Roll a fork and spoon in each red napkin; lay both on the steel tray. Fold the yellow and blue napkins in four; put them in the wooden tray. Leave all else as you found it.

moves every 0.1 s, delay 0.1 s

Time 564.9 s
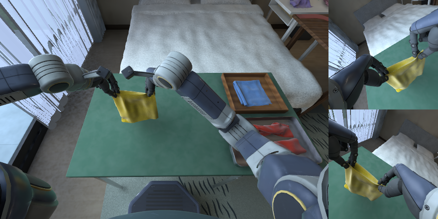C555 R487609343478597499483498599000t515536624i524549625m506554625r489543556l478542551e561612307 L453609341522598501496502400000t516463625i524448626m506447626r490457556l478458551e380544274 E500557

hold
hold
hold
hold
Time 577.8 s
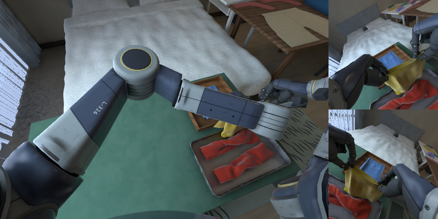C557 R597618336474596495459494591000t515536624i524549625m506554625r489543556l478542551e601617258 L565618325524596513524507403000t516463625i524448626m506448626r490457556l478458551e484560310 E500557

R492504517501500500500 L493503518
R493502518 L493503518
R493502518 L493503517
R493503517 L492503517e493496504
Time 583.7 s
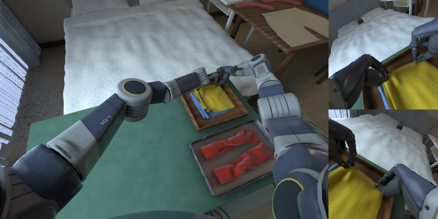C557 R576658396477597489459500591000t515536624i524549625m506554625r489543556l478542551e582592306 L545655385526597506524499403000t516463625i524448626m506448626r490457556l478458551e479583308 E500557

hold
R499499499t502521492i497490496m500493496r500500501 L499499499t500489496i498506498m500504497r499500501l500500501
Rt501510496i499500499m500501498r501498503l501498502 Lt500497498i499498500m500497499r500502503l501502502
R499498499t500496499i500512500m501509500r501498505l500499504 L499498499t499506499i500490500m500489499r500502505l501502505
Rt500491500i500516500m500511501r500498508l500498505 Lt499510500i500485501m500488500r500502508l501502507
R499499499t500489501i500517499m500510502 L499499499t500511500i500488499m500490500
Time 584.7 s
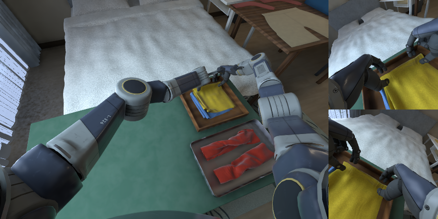C557 R576657397477597489459501591023t515528624i524566625m506566626r490540566l478539557e582592306 L545654386526596506524499403024t515473624i524434625m506434625r490460566l479461559e479582308 E500557

R499499499l500500502 L498499499
R499499499
hold
hold
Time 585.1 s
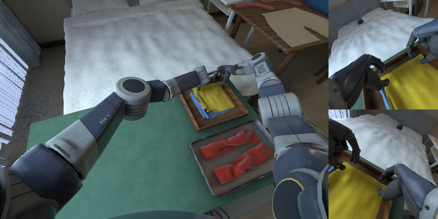C557 R576656397477597489459501591023t515528624i524566625m506566626r490540566l478539560e582592307 L544654386526596506524499403024t515473624i524434625m506434625r490460566l479461560e479582309 E500557

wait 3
R499499498
hold
R499500498
hold
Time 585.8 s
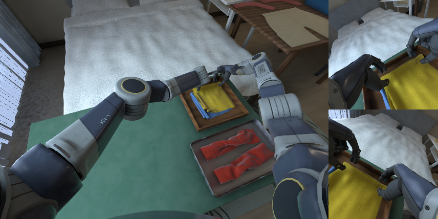C557 R576656396477597489459501591023t515528624i524566625m506566626r490540566l478539560e583592306 L544654386526596506524499403024t515473624i524434625m506434625r490460566l479461560e479582309 E500557

hold
R498497498 L499497499
R499494498 L499494498
R499490498 L499490498e497490505
R499487498 L498488499
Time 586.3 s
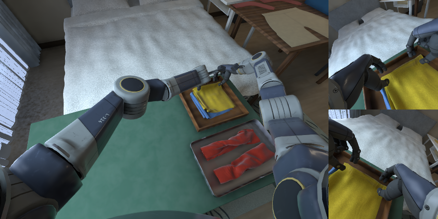C557 R576654396477597489459500591023t515528624i524566625m506566626r490540566l478539560e584593305 L544652386526597506524499403024t515473624i524434625m506434625r490460566l479461560e478580310 E500557

R499485497 L499485499
R499484497 L499483497
R500483497 L500482497
R500482497 L500483496
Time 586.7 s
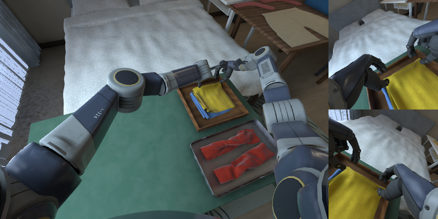C557 R576647396477597489459500591023t515528624i524566625m506566626r490540566l478539560e587594303 L545645385526596506524499403024t515473624i524434625m506434625r490460566l479461560e475576312 E500557

R500482496 L500483496
R500483495 L500483496
R500485495 L500485496
R500487496 L499486496
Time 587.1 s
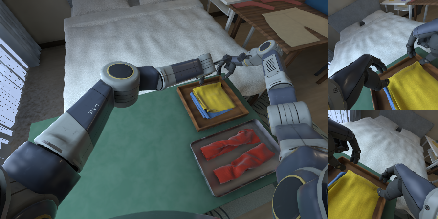C557 R576640395477597489459500591023t515528624i524566625m506566626r490540566l478539560e589595301 L545637384526596506524500403024t515473624i524434625m506434625r490460566l479461560e472573314 E500557

R499490497e506494500 L499490496
R499493498 L500493498e502491501
R500496498
L499499499
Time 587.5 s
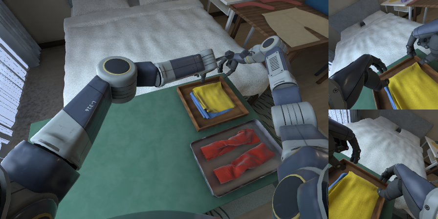C557 R576636394477597489459500591023t515528624i524566625m506566626r490540566l478539560e591594300 L545634384526596506524499403024t515473624i524434625m506434625r490460566l479461560e472570314 E500557

hold
hold
R500496495500501500500t500495500i500505500m500504500 L495496494501500501500t500504500i500496500m500496500
R502491491501501500500t500487500i500513500m500513500 L491491490t500512500i500487500m500488500
R503486485502502500500t500479500i500520500m500520500 L486486485501501501500t500520500i500480500m500480500
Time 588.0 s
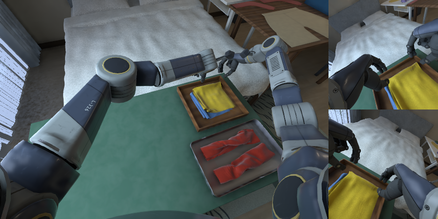C557 R577635393476597489460500592028t515525624i524569625m506569626r490540566l478539560e593595298 L544633382525597506524500403028t515475624i524432625m507431625r490460566l479461560e468569315 E500557

R504482480502503499500t500477500i500523500m500523500 L482482481501501502500t500524500i500476500m500477500
R506478477502503499500t500483500 L479479476501501502500
R506476475502503499500 L477477474501502502500
R506479472502503499500 L474479474501502502500e468479504
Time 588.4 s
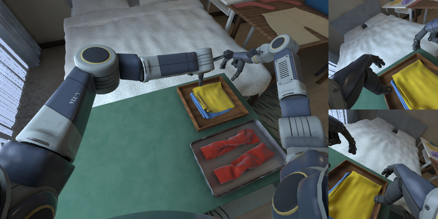C557 R580627385477597494464498593077t515501624i524593626m506593626r490540566l478539560e598601289 L537624374523597508523503403078t515499625i524406625m507407625r490460566l479461560e455563318 E500557

R505483470502504499500 L471483474501502502500
R504489468501504499500 L467489474501502503500
R503493467501504499500 L464494475501503503500e464486497
R502494466501504498500e506514476 L463496476501503502500e464486495
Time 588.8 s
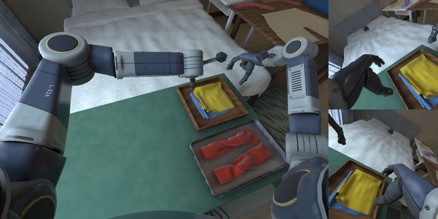C557 R582620372479598498469495595080t515499624i524594626m506594626r490540566l478539560e601608279 L524618363519598509520506402080t515501625i524406625m507406625r490460566l479461560e440556318 E500557

R502494465501505498500e503511475 L463496476501503502500e465488493
R502493466502505499500e500510475 L464495476501502502500e466488492
R502496465502504499500 L463497475500502502500e466488489
R503495465501504498500 L463496475500503502500
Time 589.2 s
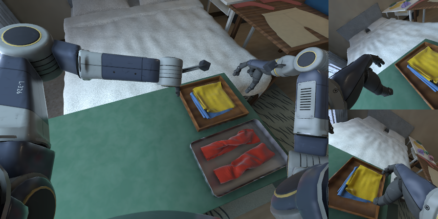C557 R584617358481598503477493597080t515499624i524594626m506594626r490540566l478539560e601614267 L508615353517598511516508402080t515501625i524406625m507406625r490460566l479461560e425551314 E500557

R503494466501504498500 L463496476501503503500
R502494467501505498500 L463496476501502503500
R502495466501505499500 L463496476501502502500e466487480
R503495465501504499500 L464496476501503502500e467485477
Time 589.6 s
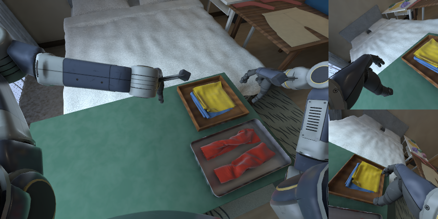C557 R586614344484599506483491598080t515499624i524594626m506594626r490540566l478539560e598620257 L493613342514598511512510401080t515501625i524406625m507406625r490460566l479461560e410547307 E500557

R503495465501504498500 L464497475501503502500e468487474
R502495466501504498500 L463497475501502502500e465487469
R502495466501504498500 L463496476501502502500e466489465
R502495466501505498500 L463497476501502502500e464503460
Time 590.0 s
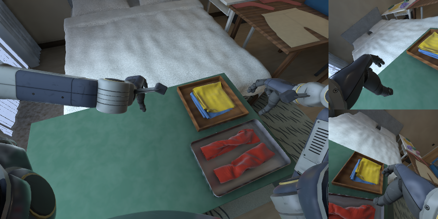C557 R588612329487599510490489599080t515499624i524594626m506594626r490540566l478539560e592625248 L477611332512598513508512401080t515501625i524406625m507406625r490460566l479461560e395544294 E500557

R502495467502505498500 L464497476501503502500e463506453
R502496470501504499500 L467498478501503502500e467510451
R502496473501503499500 L472498481501502502500e475508454
R502498479500502499500 L479499486
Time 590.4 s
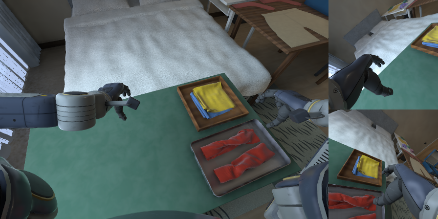C557 R589610316490599513496487599080t515499624i524594626m506594626r490540566l478539560e585628243 L463610322509599514503514401080t515501625i524406625m507406625r490460566l479461560e381549274 E500557

R502499486500502499500 L485499490500501501500
R501500493 L493500494
hold
L500502500
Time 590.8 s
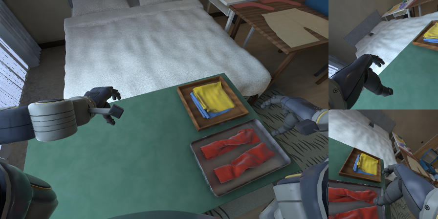C557 R590608311491599514498486599080t515499624i524594626m506594626r490540566l478539560e584629242 L457608319508599514502514401080t515501625i524406625m507406625r490460566l479461560e378548266 E500557

hold
hold
hold
R500502499
R501502499 L500502499
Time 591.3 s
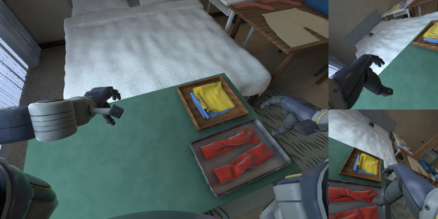C557 R590609311491599514498486599080t515499624i524594626m506594626r490540566l478539560e584629242 L457608319508599514502514401080t515501625i524406625m507406625r490460566l479461560e378548266 E500557

hold
hold
hold
hold
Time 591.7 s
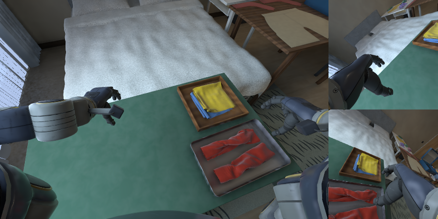C557 R590609311491599514498486599080t515499624i524594626m506594626r490540566l478539560e584629242 L458609319508599514502514401080t515501625i524406625m507406625r490460566l479461560e378548266 E500557

hold
hold
hold
hold
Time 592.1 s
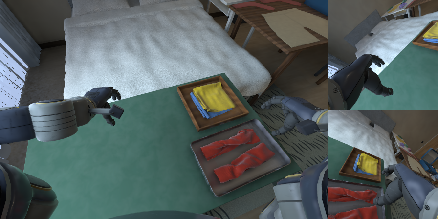C557 R590609311491599514498486599080t515499624i524594626m506594626r490540566l478539560e584629242 L458609319508599514502514401080t515501625i524406625m507406625r490460566l479461560e378548266 E500557

hold
hold
hold
hold
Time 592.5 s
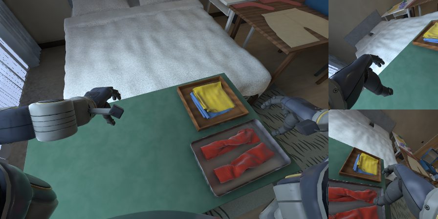C557 R590609311491599514498486599080t515499624i524594626m506594626r490540566l478539560e584629242 L458609319508599514502514401080t515501625i524406625m507406625r490460566l479461560e378548266 E500557

done
